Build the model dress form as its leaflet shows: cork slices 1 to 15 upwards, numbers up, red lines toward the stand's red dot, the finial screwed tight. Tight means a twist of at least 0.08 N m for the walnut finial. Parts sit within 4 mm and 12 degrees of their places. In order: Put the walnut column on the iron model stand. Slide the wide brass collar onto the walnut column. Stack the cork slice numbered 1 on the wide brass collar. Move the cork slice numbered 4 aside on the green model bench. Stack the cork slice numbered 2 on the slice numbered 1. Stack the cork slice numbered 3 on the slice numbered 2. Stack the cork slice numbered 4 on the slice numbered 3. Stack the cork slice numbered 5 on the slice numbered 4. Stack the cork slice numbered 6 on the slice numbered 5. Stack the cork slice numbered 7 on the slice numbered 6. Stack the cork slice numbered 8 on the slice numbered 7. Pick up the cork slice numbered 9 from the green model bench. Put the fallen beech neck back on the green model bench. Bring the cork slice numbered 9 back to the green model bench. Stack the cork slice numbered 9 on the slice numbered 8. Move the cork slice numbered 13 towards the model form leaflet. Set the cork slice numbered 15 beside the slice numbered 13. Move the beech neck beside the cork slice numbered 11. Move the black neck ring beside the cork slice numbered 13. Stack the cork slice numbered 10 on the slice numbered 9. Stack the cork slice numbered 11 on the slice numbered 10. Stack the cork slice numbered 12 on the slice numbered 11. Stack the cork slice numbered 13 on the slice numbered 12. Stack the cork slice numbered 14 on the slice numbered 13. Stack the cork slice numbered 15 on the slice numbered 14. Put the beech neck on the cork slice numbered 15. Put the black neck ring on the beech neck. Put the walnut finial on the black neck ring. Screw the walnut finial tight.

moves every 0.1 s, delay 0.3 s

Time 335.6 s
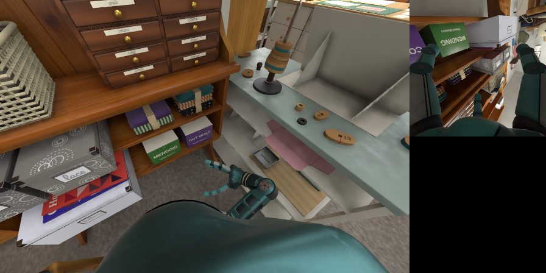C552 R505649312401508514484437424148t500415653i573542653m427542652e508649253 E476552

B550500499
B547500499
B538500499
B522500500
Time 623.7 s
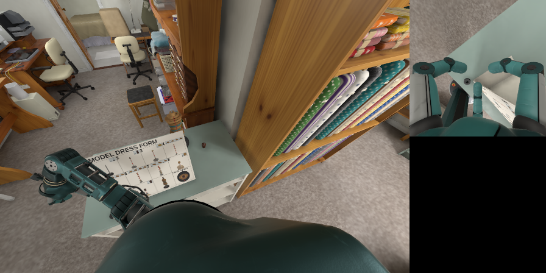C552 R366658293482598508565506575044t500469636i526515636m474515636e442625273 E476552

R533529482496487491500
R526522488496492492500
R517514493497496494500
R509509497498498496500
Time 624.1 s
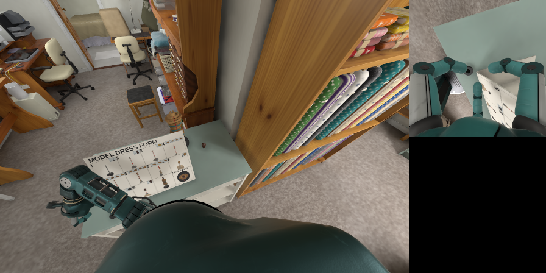C552 R380674281491600505537499593044t500469636i526515636m474515636e449634267 E476552

R504505499
R501502500
hold
hold
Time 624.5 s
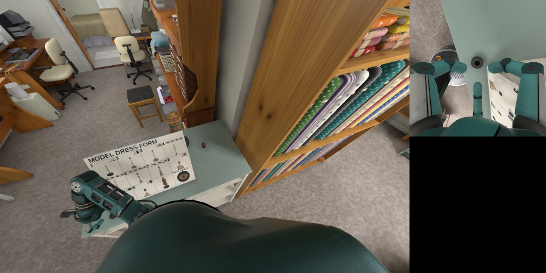C552 R389681277500600500529500596044t500469636i526515636m474515636e452636265 E476552

R500500500
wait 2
R500508500
R500517501
R501520501
R500519500
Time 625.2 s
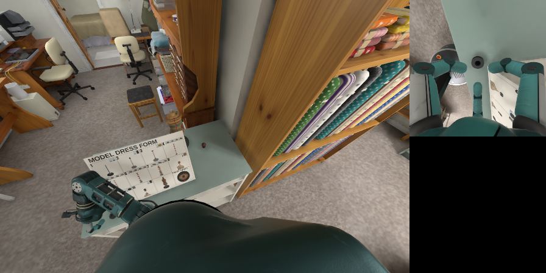C552 R389682277500600500529500596044t500469636i526515636m474515636e452636265 E476552

R500515500
R500511500
R500507500
R500504500
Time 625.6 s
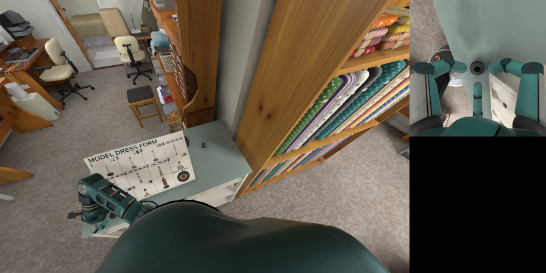C552 R389689277500600500529500596044t500469636i526515636m474515636e453636265 E476552

hold
hold
Rt500504500i498499500m502499500
Rt500506500i496498500m504498500
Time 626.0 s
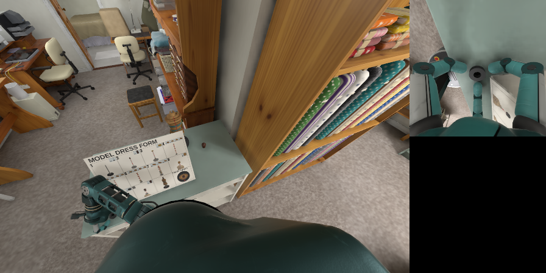C552 R389693277500600500529500596044t500469636i526515636m474515636e453637265 E476552

hold
Rt500503500i496498500m504498500
Rt500503500i496498500m504498500
Ri496498500m504498500
Rt500503500i496498500m504498500
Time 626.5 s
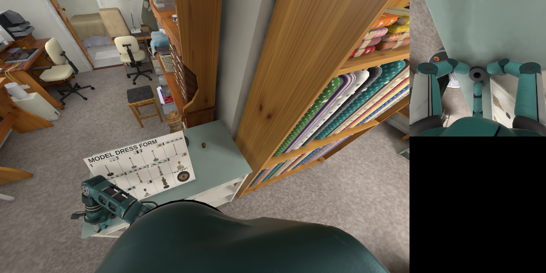C552 R389693277500600500529500596035t500475636i523513636m477513636e453637265 E476552

Rt500503500i496498500m504498500
Rt500499500i499500500m501500500
Rt500501499i497498498m503498498
Rt500503497i494497496m506497496
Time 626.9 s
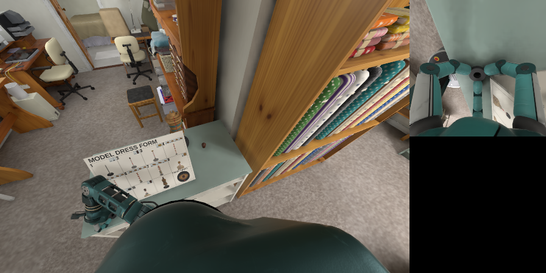C552 R389693277500600500529500596027t500478636i519511636m481511637e453637265 E476552

Rt500505497i493496495m508496495
hold
hold
hold
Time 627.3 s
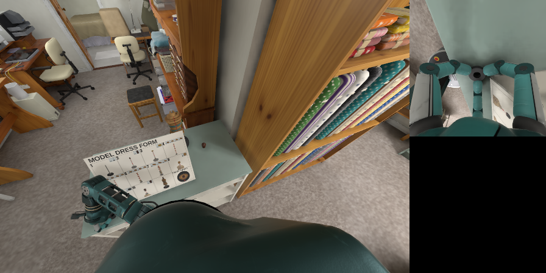C552 R389693277500600500529500596025t500478636i517510636m482510636e453637265 E476552

R500498500
R500495500
R500492500
R500491500
R500489500
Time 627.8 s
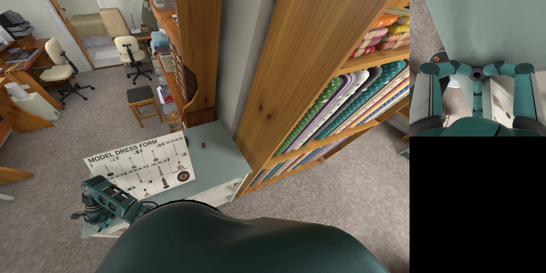C552 R389693277500600500529500596025t500478635i517510636m482510636e453637265 E476552

R500487500
R500486500
R500486500
R500488500
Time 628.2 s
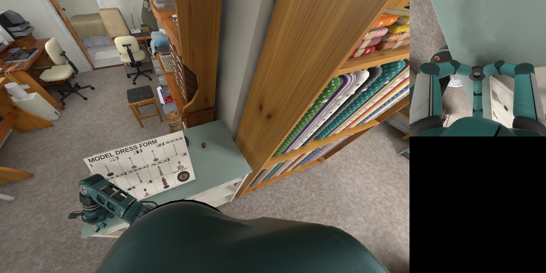C552 R389689277500600500529500596025t500478635i517510636m482510636e453636265 E476552

R500491500
R500494500
hold
hold
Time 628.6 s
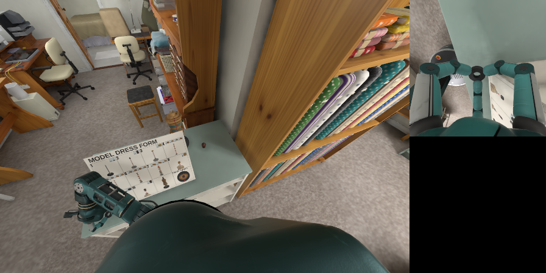C552 R389683277500600500529500596025t500478635i517510636m482510636e452636265 E476552

hold
R490494504502499502500
R479488510505498504500
R466480516507497506500
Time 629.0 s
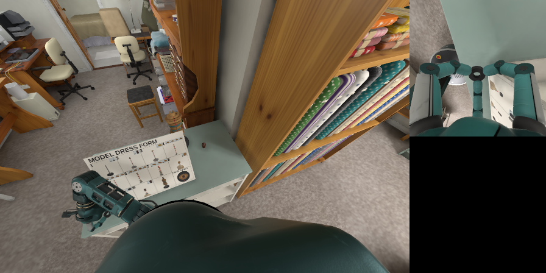C552 R389682277500600500529500596025t500478635i517510636m482510636e452636265 E476552

R458473519509496507500
R455468522511495508500
R457466523512494508500
R459464524512493508500
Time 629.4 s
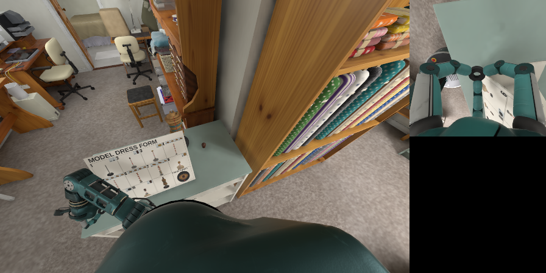C552 R381677281495600506527496596025t500478635i517510636m482510636e447632267 E476552

R463463527513492508500
R467464532515491507500i494495497m506495496
R472464536516490506500i494495497m506495496
R478465541517488505500i494495496m506495496
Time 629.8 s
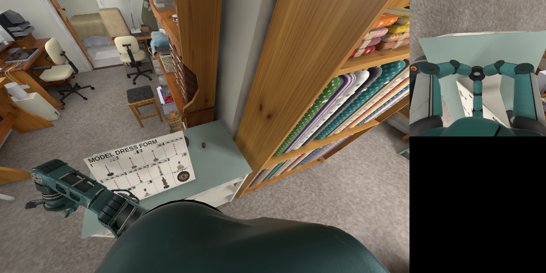C552 R362663292483596521519482596025t500478635i517510636m482510636e434618271 E476552

R485467546518486503500i495495496m506495496
R493470550519484501500i495495496m506495496
R499474553519482499500i495495496m506495496
R507479555519480497500i495495496m506495496
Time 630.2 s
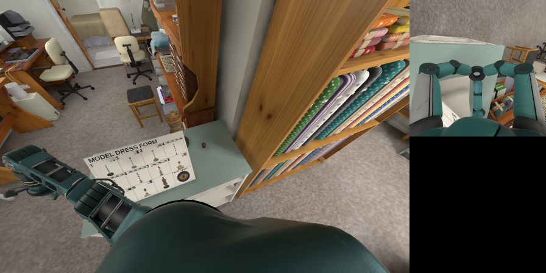C552 R349647307470587539507462592025t500478636i517510636m482510636e426605275 E476552

R513482555518479495500i495495496m506495496
R519485553517477492500i495495496m506495496
R524487552516476490500i495495496m506495496
R530491548514475489500i495495496m506495496
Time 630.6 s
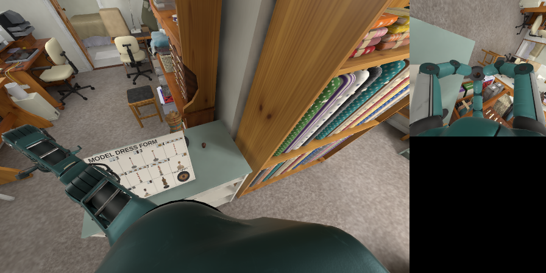C552 R348636330458575552484438577025t500478636i517510636m482510636e425595283 E476552

R533493544513475488500i495495496m506494496
R537495540511475486500i495495496m506494496
R541496537509474485500i495495496m506494496
R545496533507474484500i495495496m506494496
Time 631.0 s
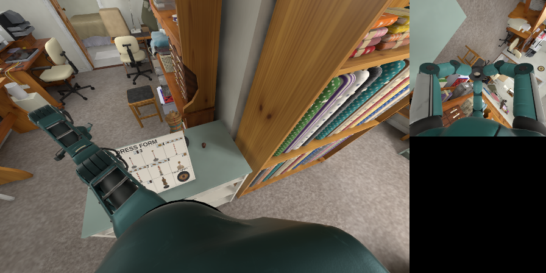C552 R358630353449569552452427549025t500478636i517510636m482510636e430591293 E476552

R547496529506475483500i495495496m506494496
R550496525505475482500i495495496m506494496
R553496522503475482500i495495496m506494496
R556495519501476482500i495495496m506494496
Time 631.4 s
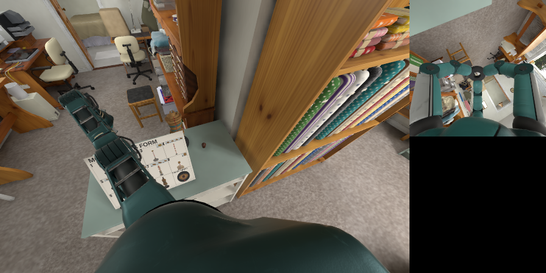C552 R375628369446574541425436516025t500478636i517510636m482510636e438590302 E476552

R556493516500477482500i495495496m505494496
R557491513499478482500i495495496m505494496
R557489511498479482500i495495496m505494496
R557487508497480482500i495495496m505494496
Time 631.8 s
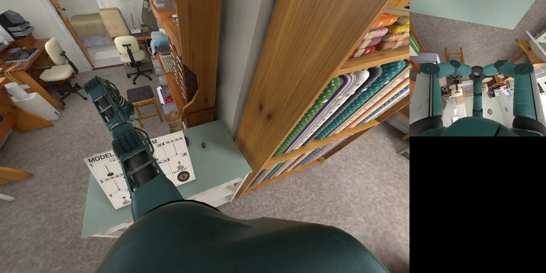C552 R398627378455585526411458482025t500478636i517510636m482510636e446590309 E476552

R556485507497481482500i495495496m505494496
R556483505496482483500i495495496m505494496
R554482504496484484500i495495496m505494496
R546484502496487486500i495495496m505494496
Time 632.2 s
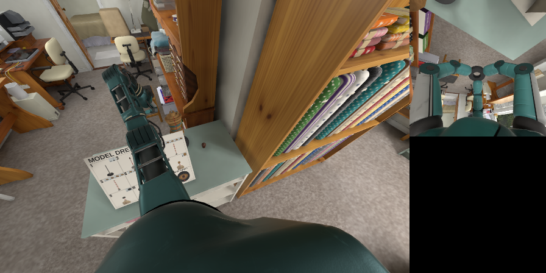C552 R423623383472595512413480455025t500478636i517510636m482510636e454589315 E476552

R534488501497490490500i495495496m505494496
R522492500499494494500i495495496m505494496
R512496500499497496500i495495496m505494496
R506499499i495495496m505494496
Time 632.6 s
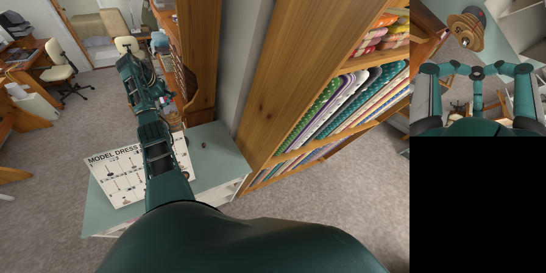C552 R446616384493600502423496436025t500478636i517510636m482510636e461588319 E476552

Ri495495496m505494496
Ri495495496m505494496
Ri495495496m505494496
Ri495494496m505494496
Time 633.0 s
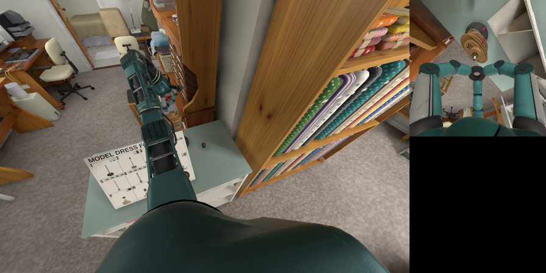C552 R453613384500600500427500432025t500478636i517510636m482510636e463589319 E476552

Ri495494496m505494496
Ri495494496m505494496
Ri495494496m505494496
R501500500i495494496m505494496
R505500500i495494496m505494496
R510502500i495494496m505494496
R511503500499500500500i495494496m505494496
R510503500i495494496m505494496
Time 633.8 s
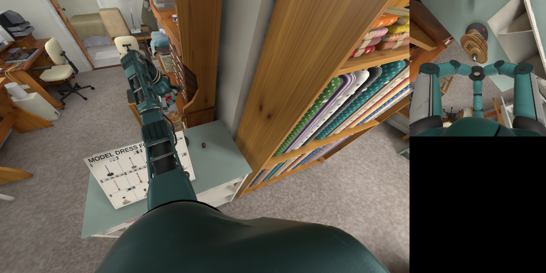C552 R453613384500600500427500432025t500478636i517510636m482510636e463589319 E476552

R506502500i495494496m505494496
R502502500i495494496m505494496
R500503500i495494496m505494496
R500505500i495494496m505494496
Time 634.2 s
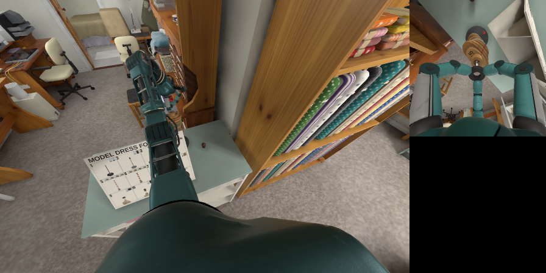C552 R457614384500600499427499432025t500478636i517510636m482510636e465590320 E476552

R501507500i496494496m505494496
R501508500i496494496m505494496
R500509500i496494496m505494496
R499510500t500505498i496494496m505494496
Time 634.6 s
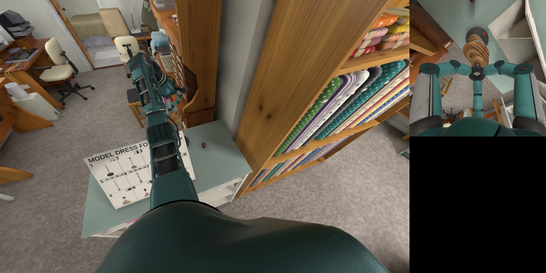C552 R458616384500600499427499432025t500478636i517510636m482510636e466592319 E476552

R499510500i496494497m505494496
R500509500i496494497m505494496
R500506500i496494497m505494496
Ri495494496m505494496
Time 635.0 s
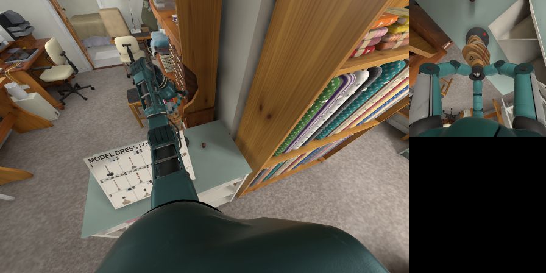C552 R458620384500600499427499432025t500478636i517510636m482510636e466594319 E476552

Ri495494496m505494496
Ri496494496m505494495
Ri496494496m505494495
Ri496494496m505494496
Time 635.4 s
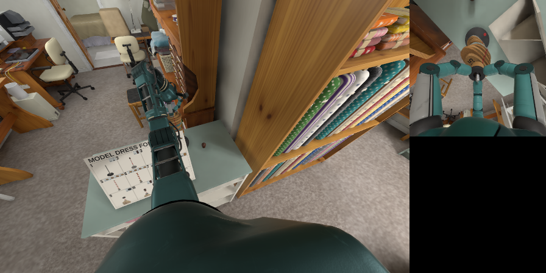C552 R458622384500600499427499432025t500478636i517510636m482510636e466595318 E476552

Rt500504498i497496497m504495497
Rt500501499i499498499m501498499
Rt500499500i501500500m499500500
Rt500499500m499501500
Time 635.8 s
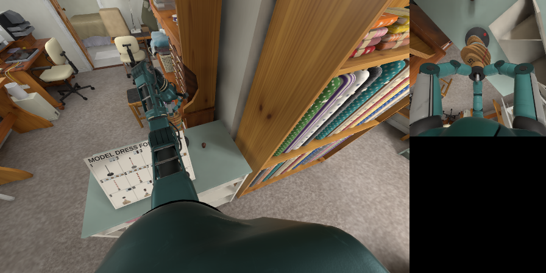C552 R458622384500600499427499432025t500478636i517510636m482510635e466596318 E476552

Rt500498500i502501500m498501500
Rt500497500i502501500m498501500
Rt500495500i505503500m496503500
hold
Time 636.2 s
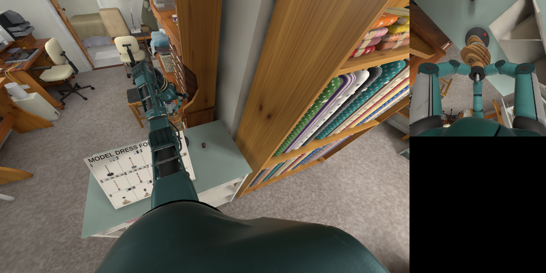C552 R458622384500600499427499432028t500477636i519511636m481511636e466596318 E476552

Rm497502500
hold
hold
hold
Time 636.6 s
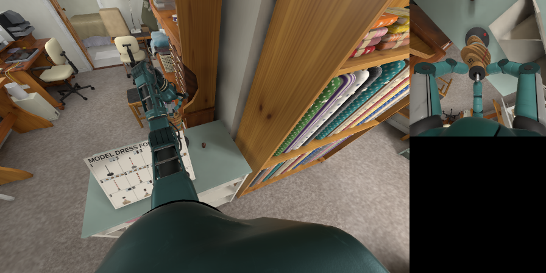C552 R458622384500600499427499432037t500472636i523513636m477513636e466595318 E476552

hold
R500497500t500498501i502501501m498501501
R500494500
R501490500t500499500
R501486500i501501500
R500474500
R500466500
